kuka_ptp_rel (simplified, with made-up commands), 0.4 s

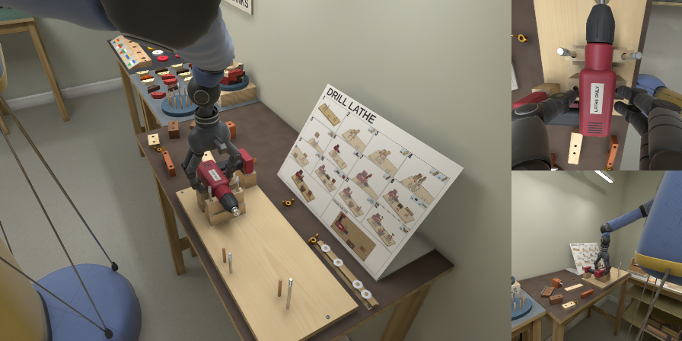R joints 90 61 -122 120 -61 -17 -31, 553 -387 108, 1 0 -100, -100 7 -1, 68, tips 0 -47 177, 15 45 178, -15 42 178. Torso joints 937. Base. Camera 244 -1098 749, 41 66 -63, 85 -53 0

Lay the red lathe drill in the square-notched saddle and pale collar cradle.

PTP_REL {A1 3.10, A2 1.22, A3 1.74, A4 2.80, A5 -4.08, A6 2.20, A7 1.31}
GRIP(73.3)
SET_thumb({thumb_x 0.0, thumb_y -2.6, thumb_z -0.1})
SET_index({index_x 0.0, index_y 1.6, index_z 0.0})
SET_middle({middle_x 0.0, middle_y 4.8, middle_z 0.0})
